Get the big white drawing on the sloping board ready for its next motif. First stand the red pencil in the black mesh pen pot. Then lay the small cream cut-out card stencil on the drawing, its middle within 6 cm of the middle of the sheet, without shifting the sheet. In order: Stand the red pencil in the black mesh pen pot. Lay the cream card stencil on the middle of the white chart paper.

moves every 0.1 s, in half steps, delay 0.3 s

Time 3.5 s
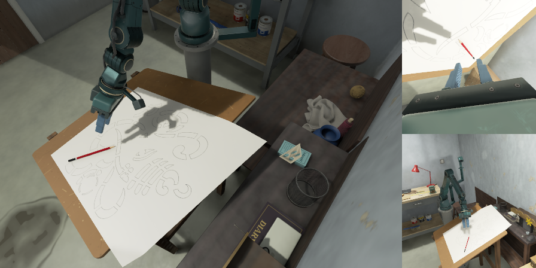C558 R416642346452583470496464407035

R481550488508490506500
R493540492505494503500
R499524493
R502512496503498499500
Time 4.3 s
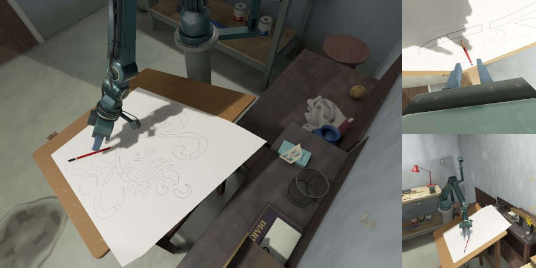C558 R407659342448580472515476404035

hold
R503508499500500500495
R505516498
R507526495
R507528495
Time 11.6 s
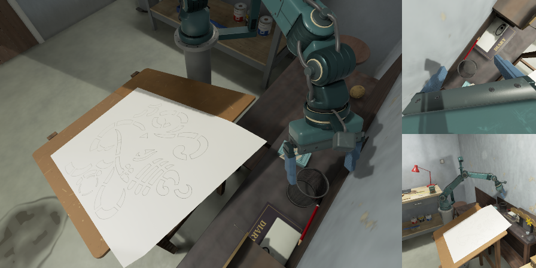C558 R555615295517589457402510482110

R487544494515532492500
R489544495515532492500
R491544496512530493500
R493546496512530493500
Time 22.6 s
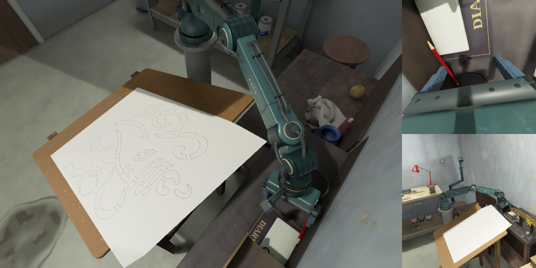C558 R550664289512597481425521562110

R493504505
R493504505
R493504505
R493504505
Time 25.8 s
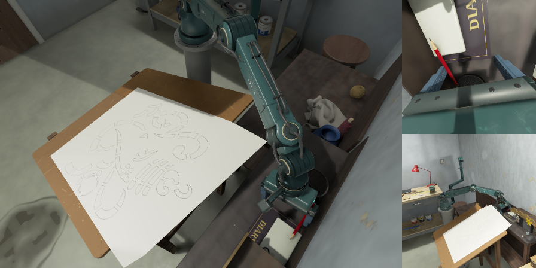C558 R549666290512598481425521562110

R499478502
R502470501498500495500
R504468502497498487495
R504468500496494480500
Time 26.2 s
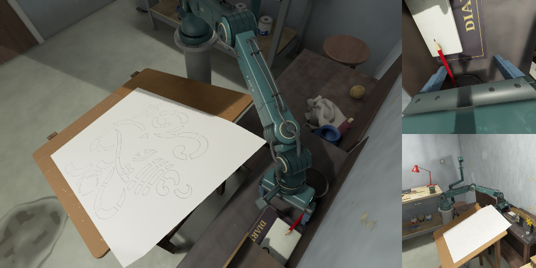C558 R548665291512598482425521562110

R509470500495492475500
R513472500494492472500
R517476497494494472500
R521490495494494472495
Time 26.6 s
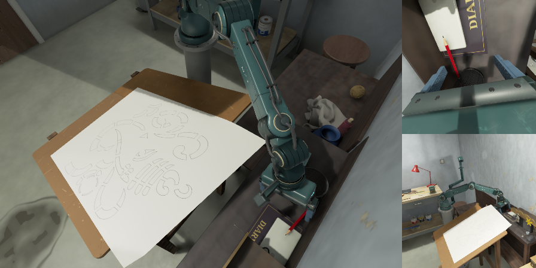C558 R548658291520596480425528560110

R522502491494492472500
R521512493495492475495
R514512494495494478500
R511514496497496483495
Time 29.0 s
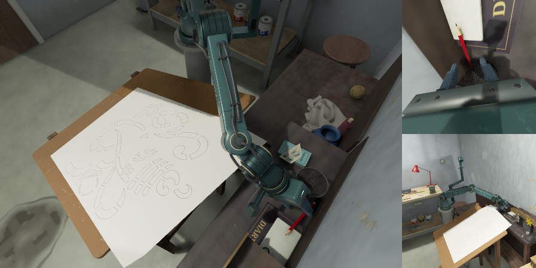C558 R556658289557579476438560550050

hold
R500500500500500500495
hold
R500500500500500500495
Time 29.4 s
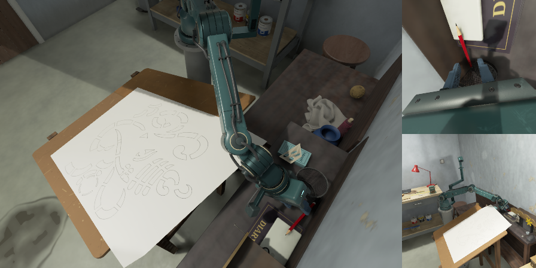C558 R556658289557579476438560550040

hold
R500500500500500500495
R503506495
R505512489500500500495
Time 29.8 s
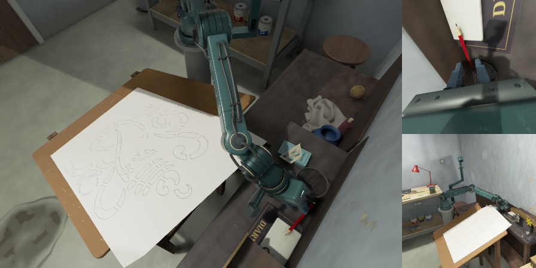C558 R556658289557579476438560550030

R509522482
R511528474
R508524479
R505514489
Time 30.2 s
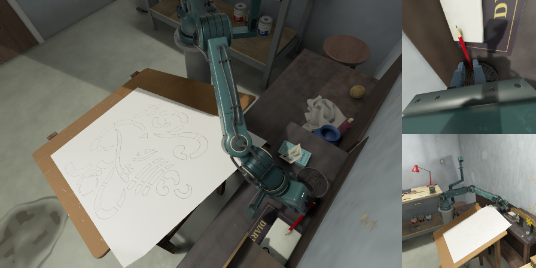C558 R556659288557579476438560550020

hold
R501502498497500501497
R500500500497500501495
R500498500500500500500
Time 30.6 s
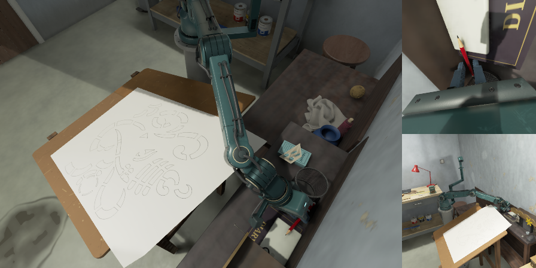C558 R558663284557579476438560550020

hold
hold
R500500500500500500495
hold
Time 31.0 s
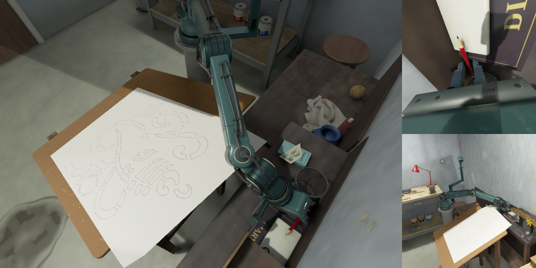C558 R558663284557579476437561549020

R500500500500500500497
hold
R500502500500500500497
hold
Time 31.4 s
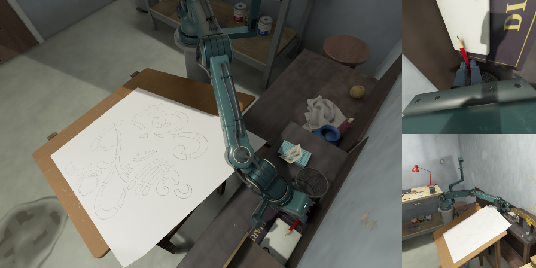C558 R558663284557579476437560549010

hold
R500500500500500500505
hold
hold
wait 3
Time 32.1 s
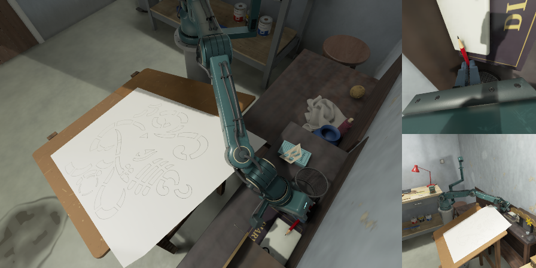C558 R558663284557579476437560549006

hold
R497492496
R493480492497500501500
R487466487494502504500
R483452485492502507500
R477436480488500510500
R471428472485498513500
R469428469478494518500
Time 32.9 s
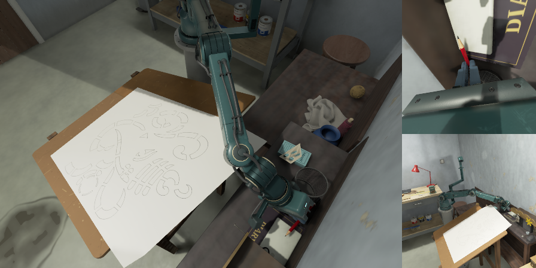C558 R557660282556579474437561548006

R472438471474490521500
R482458478473488522500
R489474486475486523500
R496480494475484523500
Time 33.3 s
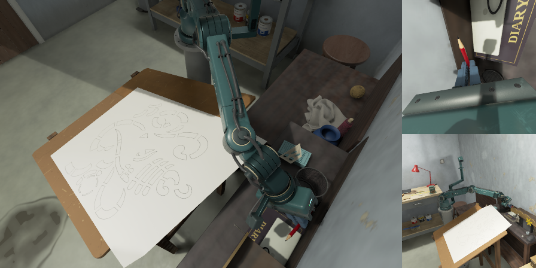C558 R551645277549580465430560540006

R501476498475482523500
R510462507475482523500
R513446513475482523500
R518430522476482522500
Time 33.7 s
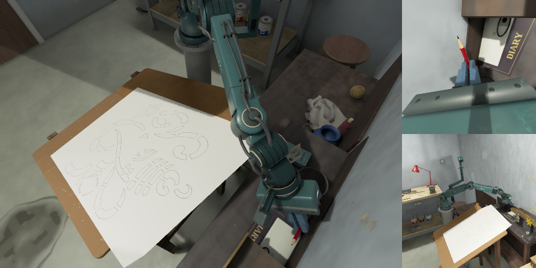C558 R548638274540580455418553521006

R520422528478482522500
R524422537477482524500
R528432543477482524500
R531448549478480522500
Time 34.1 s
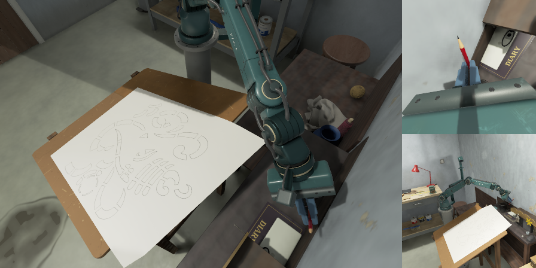C558 R551627276534577445409540501006

R534464553480480523500
R532486552482482522500
R531500549484482519500
R525516544488484516500
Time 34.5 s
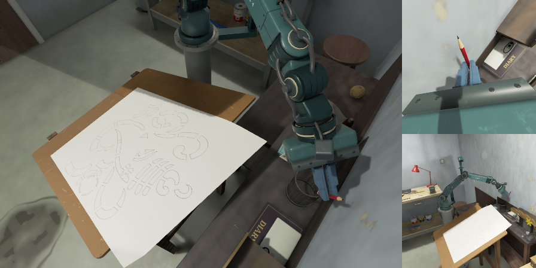C558 R556613285529572437404523482006

R522526537491488513500
R516528526493492510500
R510526516496496504500
R505518509499498502500
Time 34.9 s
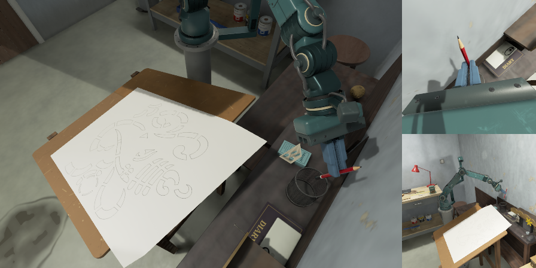C558 R563612295527568432406506468006

hold
hold
hold
R500518500
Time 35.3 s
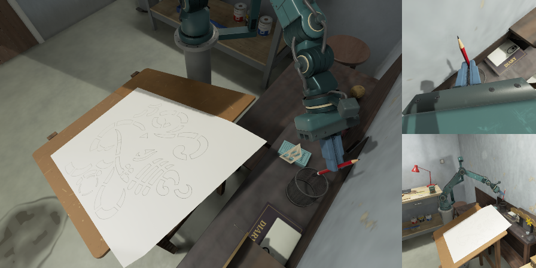C558 R565618300527567431407500464006

R500538500
R500562500
R500576500
R500580500498500499500
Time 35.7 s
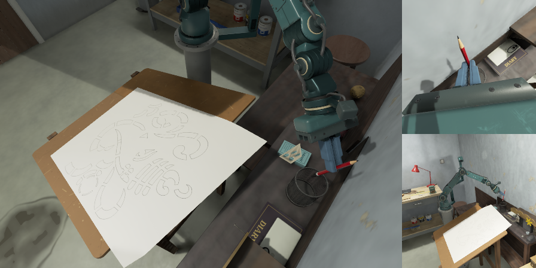C558 R565620300527568431407500464006

R500576500
R500564500
R500552500
R500534500
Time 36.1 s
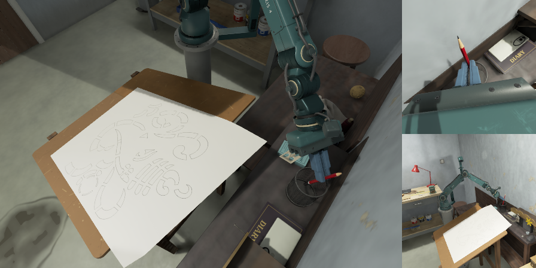C558 R565636300527567431407500464006

R500520500
hold
hold
hold
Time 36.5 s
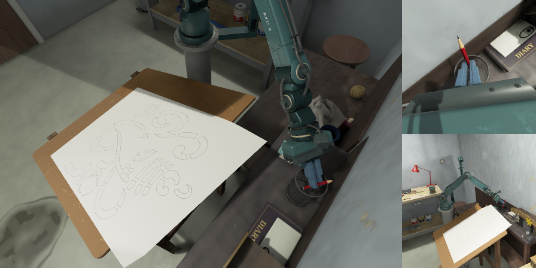C558 R565645300527567431407500464006

R500502500502500501518
hold
hold
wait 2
R498498499
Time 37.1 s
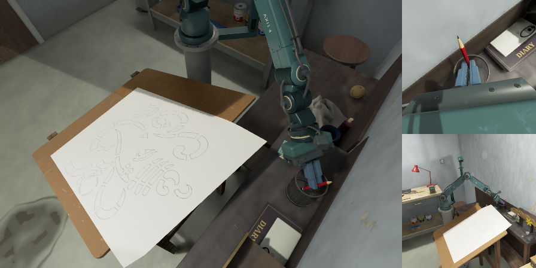C558 R565646299527567431407500464006

hold
hold
hold
R497484514500498500500
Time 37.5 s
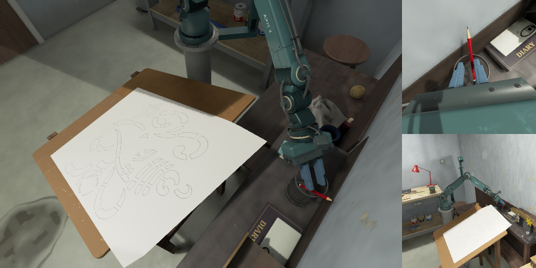C558 R565646300527567431407500464024

R495472529503496504500
R496470540511492510500
R497478547521488517540
R498486555525486521540
R498492557527484522540
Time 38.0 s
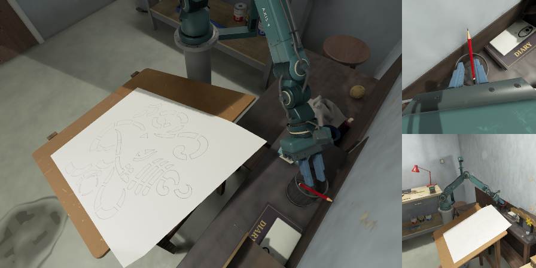C558 R564643302527568432407499462024

R499502555528482520540
R500508554528482520540
R501514552528482520526
R503518548528480520500
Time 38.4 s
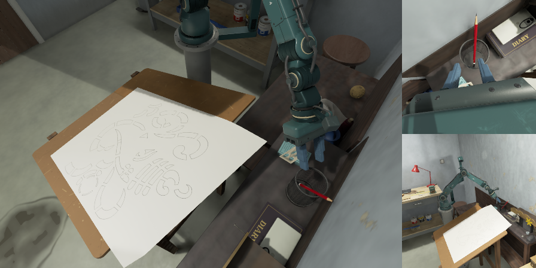C558 R564639314523582447412494453052

R502526546529480519500
R502530541529482519500
R500532536529482519500
R501536530528482516500
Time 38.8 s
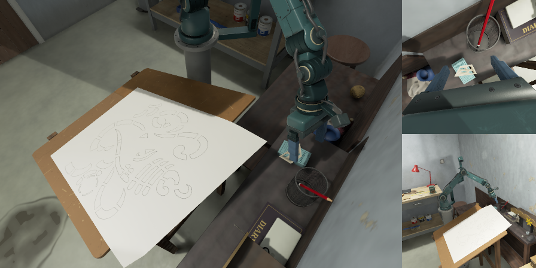C558 R564642324515593467421492440096

R501538521524484514500
R501538516519488512500
R500534509513494506500
R500530504507498504500
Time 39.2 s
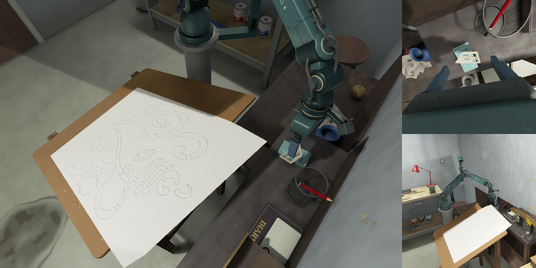C558 R564649332506599489431496428096

R499520502504500502500
hold
R500502500
hold
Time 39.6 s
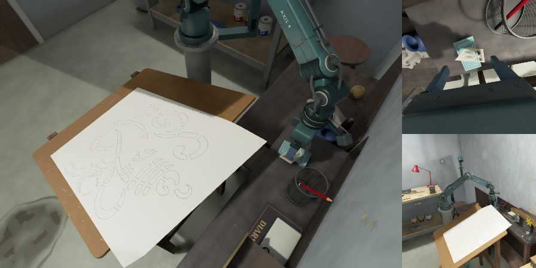C558 R564656335500600500435500424096

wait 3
R500514500500500500495
R500528500
R501540498
R501540498
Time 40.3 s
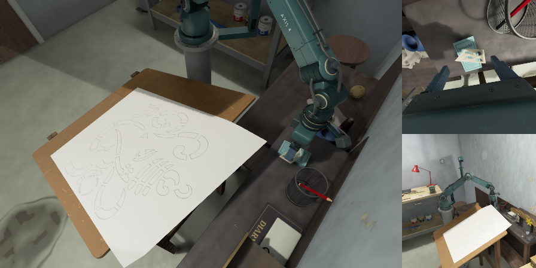C558 R564657335500600500435500424096

R500530500
R500514500
R500506500
hold
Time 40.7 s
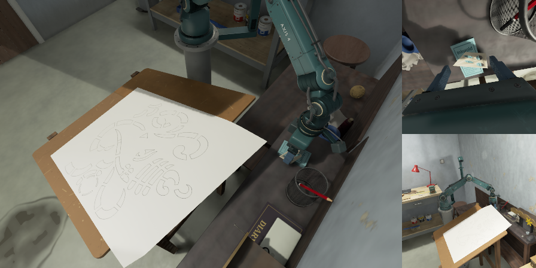C558 R564665335500600500435500424091

hold
R500500500500500500495
hold
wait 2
R500500500500500500495
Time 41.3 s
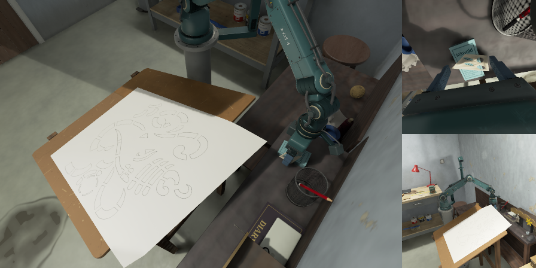C558 R564666335500600500435500424091

hold
hold
hold
R501480503498500499500
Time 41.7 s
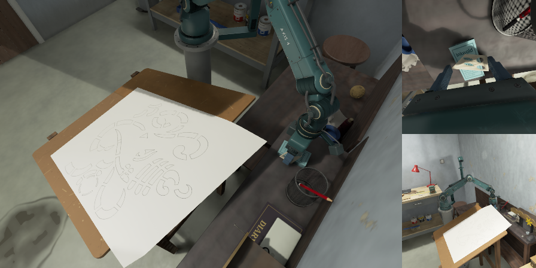C558 R564667335500600500435500424083

R499458506496498498500
R496434509496496496500
R492418512494494495500
R482406513493488492500
R472404515491484491500
R460404514489484490500
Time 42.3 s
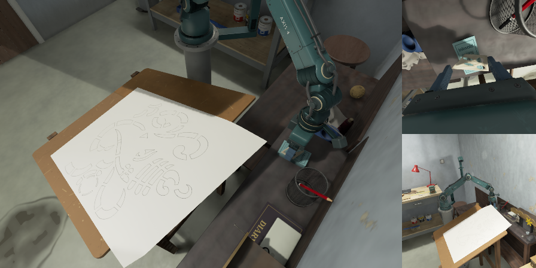C558 R564659336502600498436500423083

R450412515491486491500
R434422512493488492500
R420434512492492494500
R411448509494496495500
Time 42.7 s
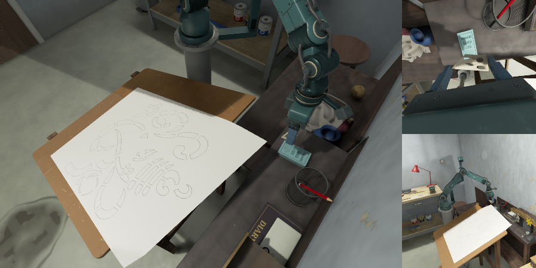C558 R559639339508599492444498417083

R403464508
R397480505498500499500
R395492504498502499500
R394500503499504497500
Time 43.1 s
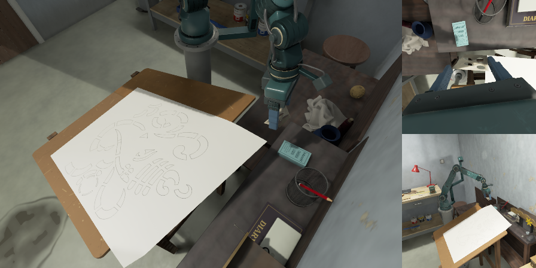C558 R545625341514598487449496414083

R393508500499506497500
R395518499501506498500
R396522498501506498500
R397528496502506496500
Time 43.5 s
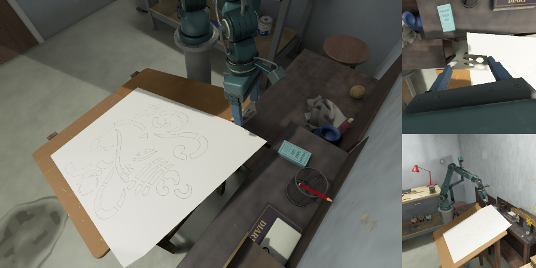C558 R520621342516598485448495415083

R401532498502506496500
R401536498502506496500
R400538495501506498500
R402540494499504497500
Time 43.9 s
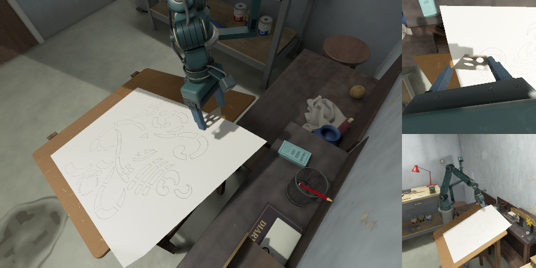C558 R501625342517597485445497417083

R402542494497504496500
R404546495498504495500
R405548493497504496500
R411548494497502496500
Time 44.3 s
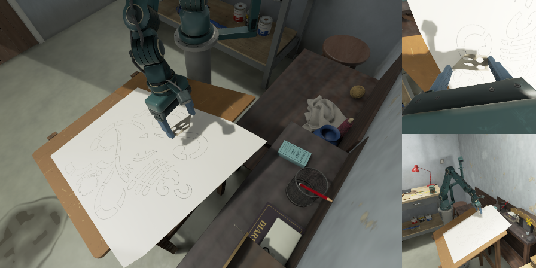C558 R480633341520597485441499419083

R413548495495504497500
R427544495496506498500
R440536495498506499500
R457528497500506500500
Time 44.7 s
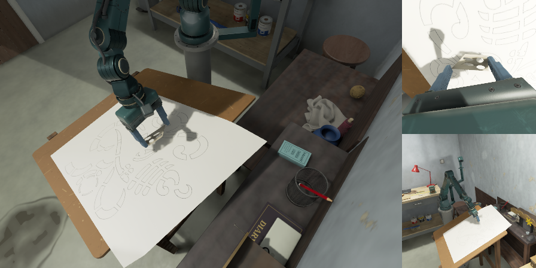C558 R459643340523596483439500420083

R470518497
R484510496500502500500
R494504499500502500500
hold
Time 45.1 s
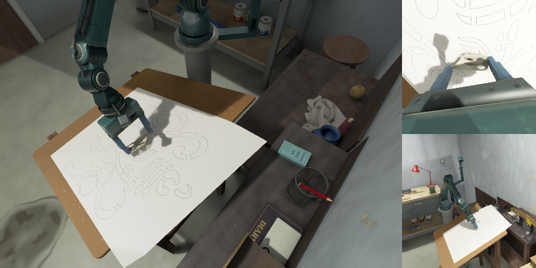C558 R444652339524595480436500423083

R500500500
hold
hold
hold
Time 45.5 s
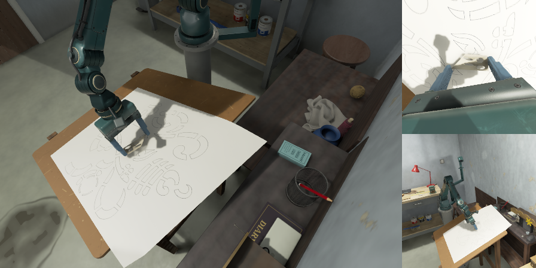C558 R442653338523595480435500424083

R503506499
R504512497
R504516496
R504518496
R504514497
hold
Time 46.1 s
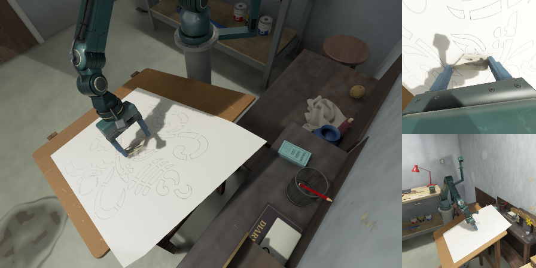C558 R442655338523595480435500424083

R500502500
hold
hold
hold
R500500500500500500509
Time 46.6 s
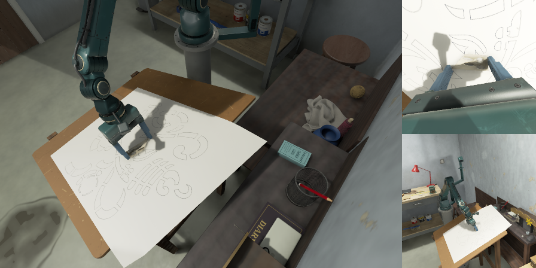C558 R443657338523595480435500424083

hold
hold
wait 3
R497492501
R496480504
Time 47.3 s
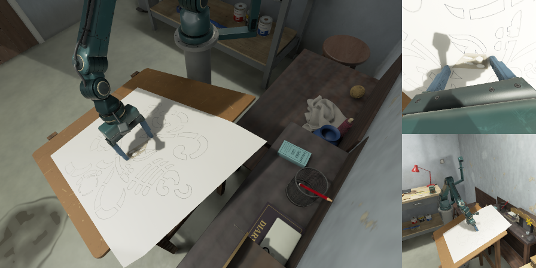C558 R443657338523595480435500424092

R494462508
R491446513
R490430520500500500508
R491416527
R495416529
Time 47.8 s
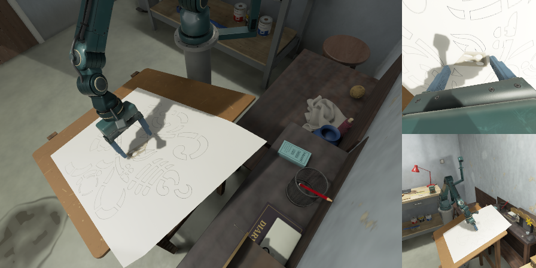C558 R442653338523595480435500424092

R499426529
R504444524
R504458520
R503474513
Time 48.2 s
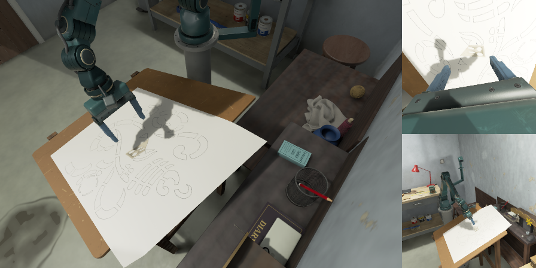C558 R440637344523595479435499424093

hold
R502498501
hold
hold
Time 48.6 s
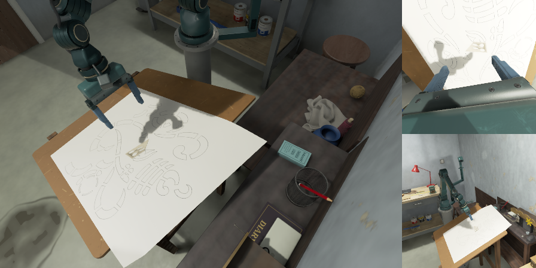C558 R441628348523595479435499424100

R500500500
hold
hold
hold
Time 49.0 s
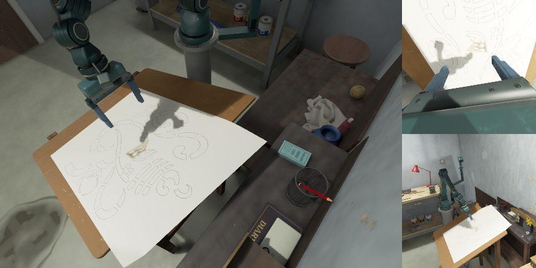C558 R441627348523595480435500424100

hold
hold
hold
hold
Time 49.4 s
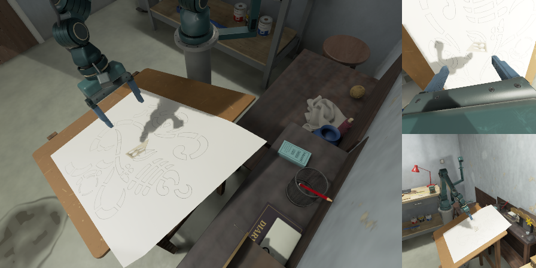C558 R441627348523595480435500424100

done
